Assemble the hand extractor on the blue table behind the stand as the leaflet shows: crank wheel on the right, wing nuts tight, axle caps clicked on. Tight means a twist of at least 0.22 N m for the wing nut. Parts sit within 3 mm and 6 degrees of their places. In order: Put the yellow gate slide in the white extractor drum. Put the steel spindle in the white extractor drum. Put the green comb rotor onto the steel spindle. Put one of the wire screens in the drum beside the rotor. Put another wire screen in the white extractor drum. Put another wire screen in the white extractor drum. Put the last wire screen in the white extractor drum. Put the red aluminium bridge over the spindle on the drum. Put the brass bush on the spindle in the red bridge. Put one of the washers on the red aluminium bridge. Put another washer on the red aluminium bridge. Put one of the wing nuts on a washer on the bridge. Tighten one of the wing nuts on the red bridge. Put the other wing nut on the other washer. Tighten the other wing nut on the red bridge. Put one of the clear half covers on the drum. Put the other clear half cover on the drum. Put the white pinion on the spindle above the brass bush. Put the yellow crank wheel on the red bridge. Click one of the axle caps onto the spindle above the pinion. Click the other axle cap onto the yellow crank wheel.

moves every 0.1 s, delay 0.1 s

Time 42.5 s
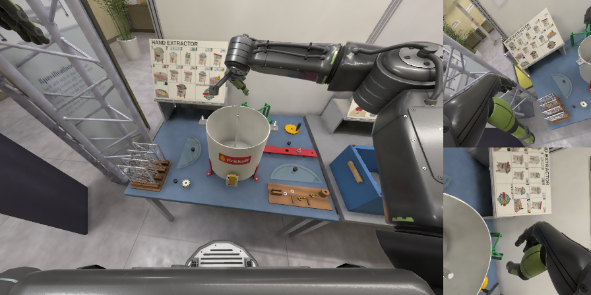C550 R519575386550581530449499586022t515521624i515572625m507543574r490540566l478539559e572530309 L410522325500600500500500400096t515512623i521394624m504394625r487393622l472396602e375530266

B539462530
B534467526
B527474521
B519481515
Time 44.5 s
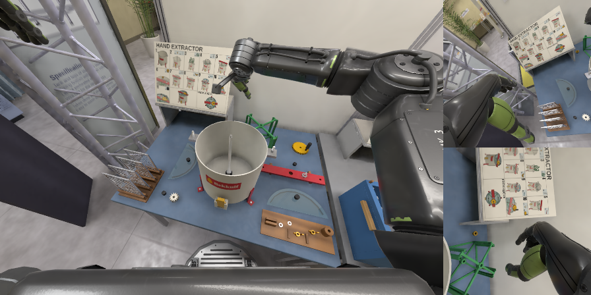C550 R523580388545586523457499590029t515516624i515577625m507543574r490540566l478539559e574533310 L410522325500600500500500400096t515512623i521394624m504394625r487393622l472396602e375530265

R524526511496512512500
R524527510497513512500
R524527510497513513500e508518500
R525526511497513513500e507516499
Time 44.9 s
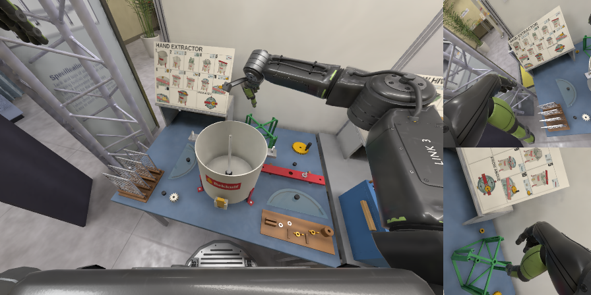C550 R532592392532594509475499597029t515516624i515577625m507543574r490540566l478539559e578542310 L410522325500600500500500400096t515512623i521394624m504394625r487393622l472396602e375530265

R524527511498513513500
R524527510499512513500
R525527509500512513500
R525527509501513514500
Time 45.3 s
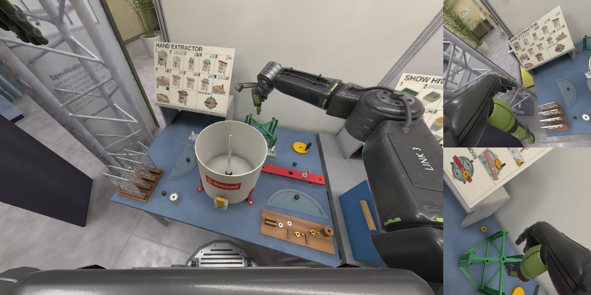C550 R542605397513599500494500600030t515516624i515577625m507543574r490540566l478539559e582550310 L410522325500600500500500400096t515512623i521394624m504394625r487393622l472396602e375530265

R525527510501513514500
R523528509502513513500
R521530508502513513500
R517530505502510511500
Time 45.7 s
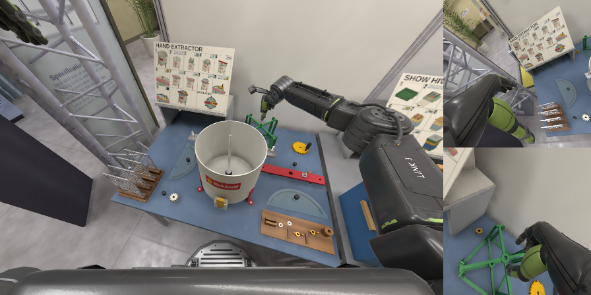C550 R551617402492600501514500599030t515516624i515577625m507543574r490540566l478539559e585559308 L410522325500600500500500400096t515512623i521394624m504394625r487393622l472396602e374530265

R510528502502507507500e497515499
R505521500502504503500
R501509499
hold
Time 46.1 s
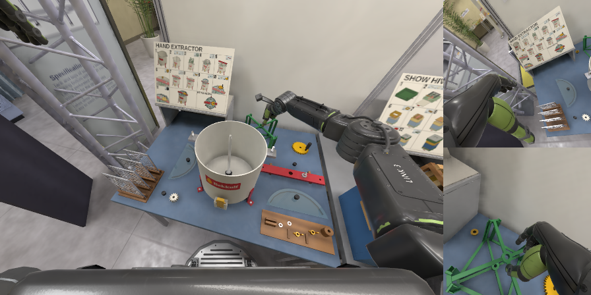C550 R556630404480598505526500597030t515516624i515577625m507543574r490540566l478539559e585566307 L409522325500600500500500400096t515512623i521394624m504394625r487393622l472396602e374530265

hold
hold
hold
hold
